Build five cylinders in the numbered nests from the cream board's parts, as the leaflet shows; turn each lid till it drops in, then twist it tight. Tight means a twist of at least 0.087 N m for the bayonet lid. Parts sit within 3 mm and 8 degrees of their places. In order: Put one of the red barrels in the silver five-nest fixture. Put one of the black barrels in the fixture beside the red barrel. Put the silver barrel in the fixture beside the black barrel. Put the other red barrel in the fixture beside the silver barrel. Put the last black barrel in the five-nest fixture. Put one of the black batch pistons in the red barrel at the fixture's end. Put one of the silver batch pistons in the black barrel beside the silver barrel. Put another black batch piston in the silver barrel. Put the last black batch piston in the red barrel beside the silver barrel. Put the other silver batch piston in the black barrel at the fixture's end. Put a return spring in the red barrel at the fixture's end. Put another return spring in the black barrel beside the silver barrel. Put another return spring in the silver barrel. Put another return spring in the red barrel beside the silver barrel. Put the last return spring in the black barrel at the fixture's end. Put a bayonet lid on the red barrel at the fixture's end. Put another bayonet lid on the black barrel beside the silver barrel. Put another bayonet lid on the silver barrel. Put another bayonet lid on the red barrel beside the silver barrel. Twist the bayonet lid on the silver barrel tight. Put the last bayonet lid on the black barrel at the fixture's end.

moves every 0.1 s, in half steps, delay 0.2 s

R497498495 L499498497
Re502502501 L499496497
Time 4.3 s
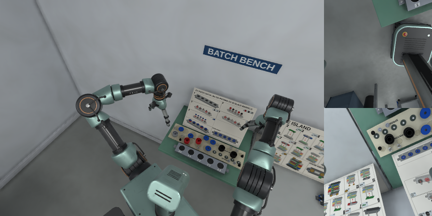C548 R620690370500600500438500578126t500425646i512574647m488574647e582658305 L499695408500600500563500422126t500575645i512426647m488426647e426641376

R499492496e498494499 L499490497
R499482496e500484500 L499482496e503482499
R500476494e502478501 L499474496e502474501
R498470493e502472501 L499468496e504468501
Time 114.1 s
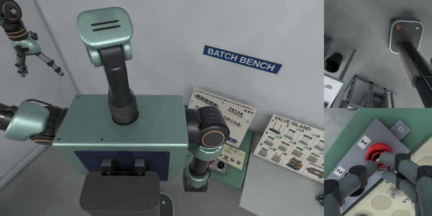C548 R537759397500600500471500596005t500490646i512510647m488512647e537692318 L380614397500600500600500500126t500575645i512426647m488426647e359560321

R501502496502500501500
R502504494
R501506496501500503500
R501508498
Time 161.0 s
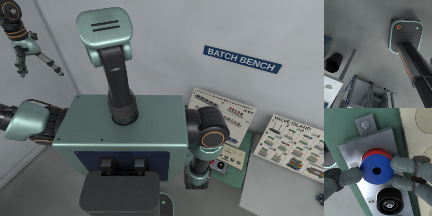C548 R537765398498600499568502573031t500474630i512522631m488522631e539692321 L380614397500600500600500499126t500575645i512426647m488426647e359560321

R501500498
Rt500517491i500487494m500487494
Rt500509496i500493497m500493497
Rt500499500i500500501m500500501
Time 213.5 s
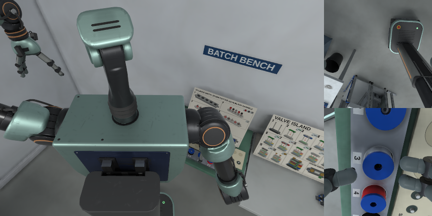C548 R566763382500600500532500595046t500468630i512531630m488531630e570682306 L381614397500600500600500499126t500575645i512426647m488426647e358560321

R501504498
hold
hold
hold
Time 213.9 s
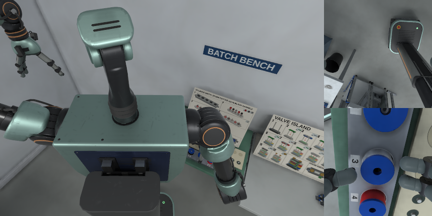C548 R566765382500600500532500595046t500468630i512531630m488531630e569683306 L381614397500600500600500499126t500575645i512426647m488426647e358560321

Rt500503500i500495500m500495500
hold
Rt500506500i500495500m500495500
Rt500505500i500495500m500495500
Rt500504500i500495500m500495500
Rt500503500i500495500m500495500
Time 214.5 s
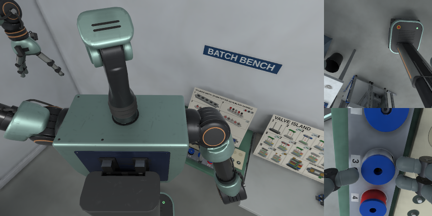C548 R566765382500600500532500595037t500472630i512526630m488526630e569683306 L381614397500600500600500499126t500575645i512426647m488426647e359560321

Rt500500499i500495500m500498500
Rt500499499i500499500m500499500
Rt500505497i500496498m500495498
Rt500511495i500492496m500491496
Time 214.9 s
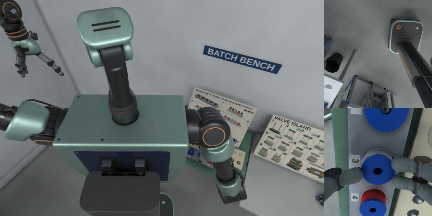C548 R566765382500600500532500595032t500474630i512522631m488523631e569683306 L381614397500600500600500499126t500575645i512426647m488426647e359560321

hold
Rt500512495i500490496m500489496
Rt500513495i500489496
Rt500513494
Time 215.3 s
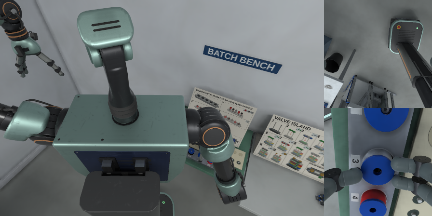C548 R566765382500600500532500595032t500474629i512522631m488523631e569683306 L381614397500600500600500499126t500575645i512426647m488426647e359560321

Ri500489495m500488495
Rt500514494
Rt500514493
Ri500488494
Rm500487494
Rt500515493
Ri500487494
Rt500516492m500486494
R501504498500502500500
R501504498500518500500
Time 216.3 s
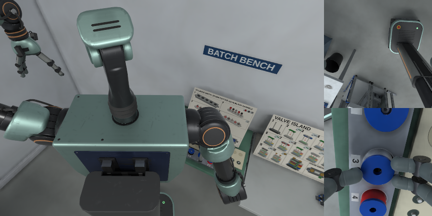C548 R566765382500600500532500595031t500474630i512522631m488523631e569683306 L381614397500600500600500499126t500575645i512426647m488426647e358560321

R501504498500544500500t500517491i500486493m500485493
R501506498500564500500
R501508498500574500500
R501508498502576501500
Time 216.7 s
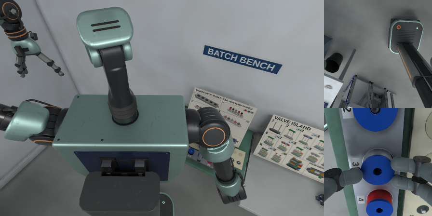C548 R566765382501600500551500586031t500474630i512522631m488523631e569683307 L380614397500600500600500499126t500575645i512426647m488426647e358560321

R501508498501570503500
R501508496499560502500
R501508496500548500500
R501508496500536500500
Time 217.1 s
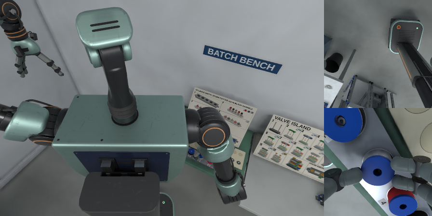C548 R566765382500600500589500546031t500474630i512522631m488523631e569683307 L380614397500600500600500499126t500575645i512426647m488426647e358560321

R499508496499526502500
R499508496499518502500
R499508497500514500500
hold
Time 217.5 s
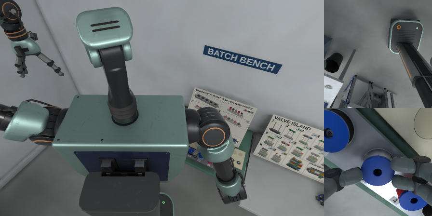C548 R566765382500600500596500528031t500474630i512522630m488523631e569683307 L380614397500600500600500499126t500575645i512426647m488426647e358560321

hold
R500500500500500500500
hold
hold
R501500498
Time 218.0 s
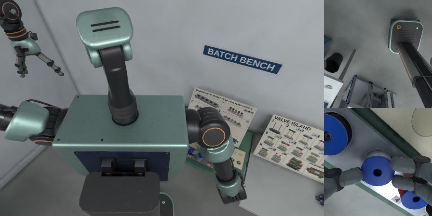C548 R566765382500600500597499524031t500474630i512521630m488523631e569683307 L380614397500600500600500499126t500575645i512426647m488426647e358560321

hold
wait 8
Rt500510495i500493497m500491497
Rt500501500i500499500m500499500
Rt500499500i500501500m500501500
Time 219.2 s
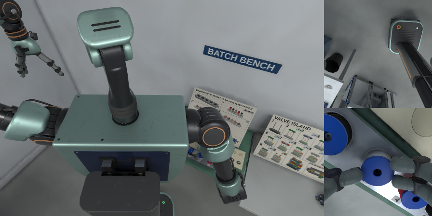C548 R566765383500600500597500524031t500474630i512521631m488523631e569683307 L381614397500600500600500499126t500575645i512426647m488426647e359560321

Rt500497500i500503500m500503500
Rt500495500i500505500m500504500
R501498498t500493500i500509500m500507500
Rt500495500m500506500
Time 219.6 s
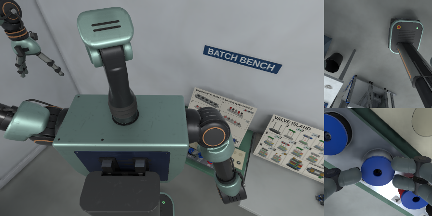C548 R566765382500600500597500524036t500471630i512524631m488525631e569683307 L381614397500600500600500499126t500575645i512426647m488426647e359560321

Rt500498500
R501496498
R501490498500502500500t500501500
R503484499499500502500
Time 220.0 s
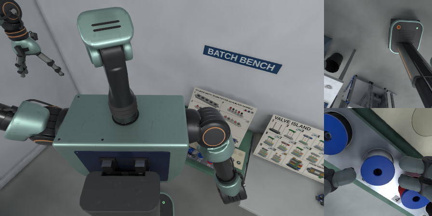C548 R566765382500600500597500524047t500467630i512531631m488531631e569683306 L381614397500600500600500499126t500575645i512426647m488426647e359560321

R507478504499492502500
R520480517500474500500
R538488538500448500500
R555496556500426500500
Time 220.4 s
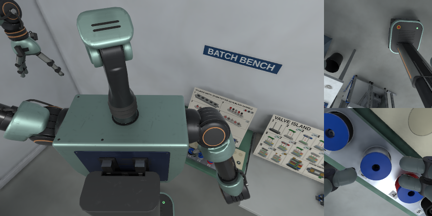C548 R568761384500600500595500532046t500468630i512531631m488531631e573681308 L381614397500600500600500499126t500575645i512426647m488426647e359560321

R564500568500412500500
R569500572500406500500
R569498572502404501500
R564498566502410501500
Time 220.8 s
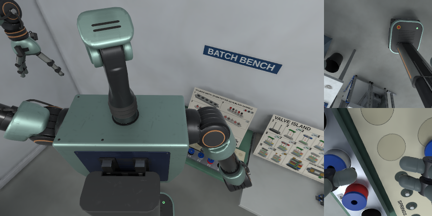C548 R580761398500600499560501580046t500468630i512531631m488531631e578681321 L381614397500600500600500499126t500575645i512426647m488426647e358560321

R549506550501428498500
R535512535501448498500
R516516516503474499500
R505514504
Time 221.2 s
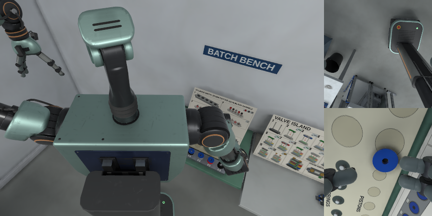C548 R591762409500600499513501599046t500468630i512531631m488531631e579681332 L381614397500600500600500500126t500575645i512426647m488426647e358560321

R501506498500498500500
hold
hold
R501506498
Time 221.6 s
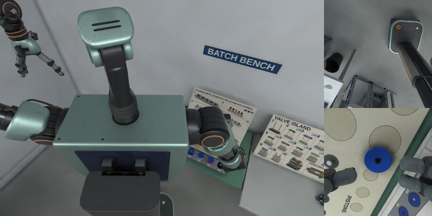C548 R592765410500600500505500600046t500468630i512531631m488531631e578681336 L381614397500600500600500499126t500575645i512426647m488426647e358560321

R500512500
R498524499
R499532497
R501526498
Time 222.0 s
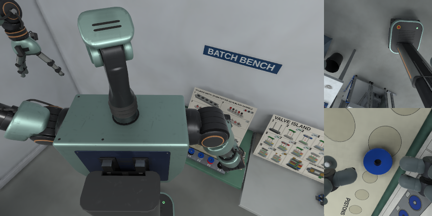C548 R592767410500600500505500600046t500468630i512531631m488531631e577682337 L381614397500600500600500499126t500575645i512426647m488426647e358560321

R500516500
R501506498
hold
hold
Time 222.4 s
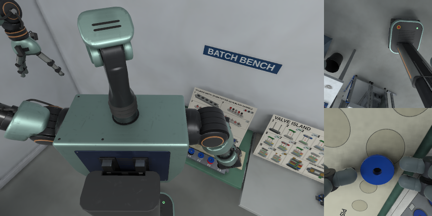C548 R592772410499600500506500600046t500468630i512531631m488531631e575683339 L381614397500600500600500500126t500575645i512426647m488426647e358560321

Rt500503500i500495500m500495500
hold
Rt500506500i500495500m500495500
Rt500505500i500495500m500495500
Rt500504500i500495500m500495500
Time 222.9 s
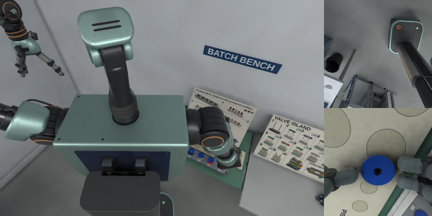C548 R592772410500600500506500600040t500470630i512527631m488527631e575683339 L381614397500600500600500499126t500575645i512426647m488426647e358560321

Rt500503500i500495500m500495500
Rt500498500i500495500m500498500
Rt500501499i500498499m500497499
Rt500508496i500494497m500493497
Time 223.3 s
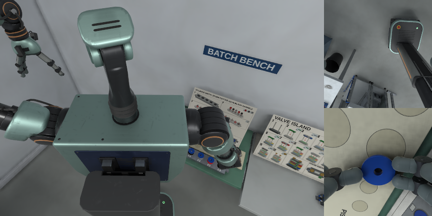C548 R592772410500600500506500600032t500474630i512523631m488523631e575683339 L381614397500600500600500499126t500575645i512426647m488426647e358560321

Rt500514493i500490495m500489495
R501494498
R501486498t500516492i500488494m500487494
R501468496i500487494m500486494
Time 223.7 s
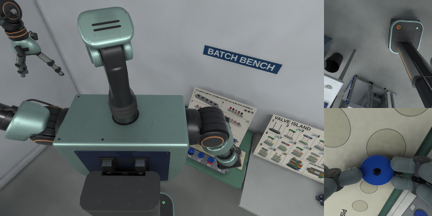C548 R592772410500600500506500600031t500474630i512522631m488522631e575683339 L381614397500600500600500499126t500575645i512426647m488426647e358560321

R501448490500494500500t500517492
R503444472502478501500t500517491
R507462443500454500500t500518490i500486493m500485493
R510480413500430500500
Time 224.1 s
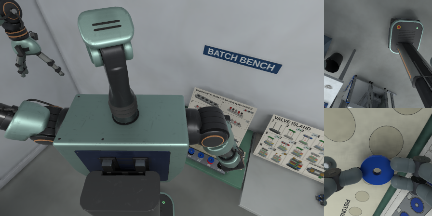C548 R592764409500600500502500600031t500474630i512521631m488522631e580680332 L381614397500600500600500499126t500575645i512426647m488426647e358560321

R511492392500412500500
R512498382500402500500
R513498386500404500500
R510500400499416502500
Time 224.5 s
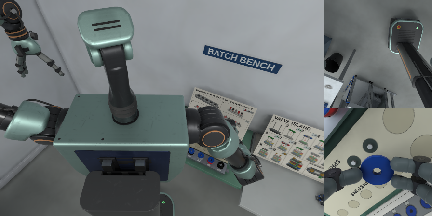C548 R594760390501600500450500586031t500474630i512521631m488522631e592670314 L381614397500600500600500499126t500575645i512426647m488426647e358560321

R508502427499438502500
R505504453500460500500
R503506478500482500500
R500506494
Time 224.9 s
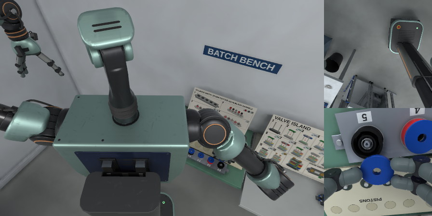C548 R597761371500600500412500547031t500474630i512521631m488522631e600657305 L381614397500600500600500500126t500575645i512426647m488426647e359560321

hold
hold
hold
R498500493501500496500
